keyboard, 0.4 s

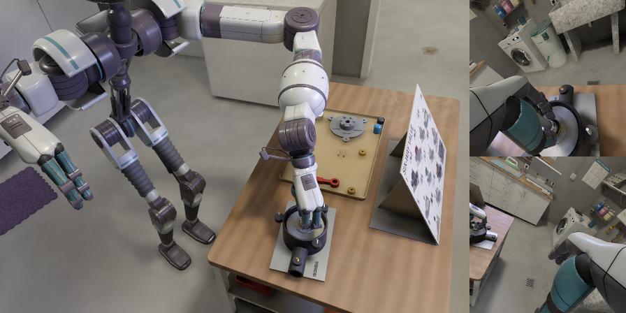R -409 502 491, 0 100 0, 77 0 -64, 119, tips 21 -14 152, 30 130 154, 6 130 155. L 100 886 632, 0 100 4, -26 -3 96, 18, tips 22 -37 153, 34 -76 155, 9 -75 154. Base. Camera 1795, -8 69 72, 99 12 0

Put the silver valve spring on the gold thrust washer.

L> r2 z3 thumb 0 9 2 index 0 -4 1 middle 0 -5 1
